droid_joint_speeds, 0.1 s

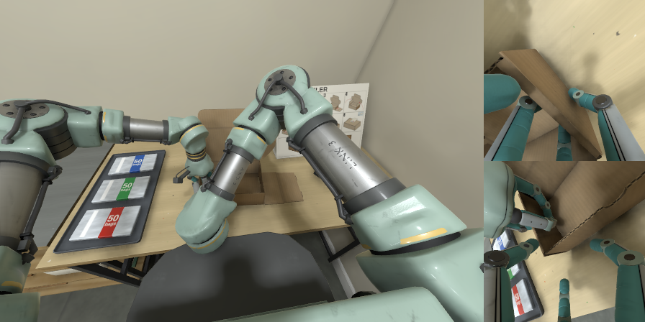R joints 104 -9 -118 131 -164 102 104, 384 82 60, 62 17 -76, -74 -19 -65, 90, tips 0 -53 147, 46 26 146, -46 26 147. L joints 99 21 -114 99 -108 83 130, 491 84 27, 0 2 -100, 20 98 2, 4, tips 0 15 149, 5 -5 141, -7 -4 140. Torso joints 294. Base. Camera 106 -10 531, 69 -9 -72, -13 -99 0

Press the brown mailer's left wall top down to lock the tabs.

[0.01, -0.06, -0.14, -0.01, -0.03, -0.10, 0.17, 0.37, 0.000, 0.000, 0.000, 0.000, 0.000, 0.000, 0.000, 0.000, 0.000, -0.02, -0.01, -0.01, -0.01, -0.01, -0.02, 0.01, 1.00, 0.000, 0.000, 0.000, 0.000, 0.000, 0.000, 0.000, 0.000, 0.000, 0.006, 0.000, 0.000, 0.00]
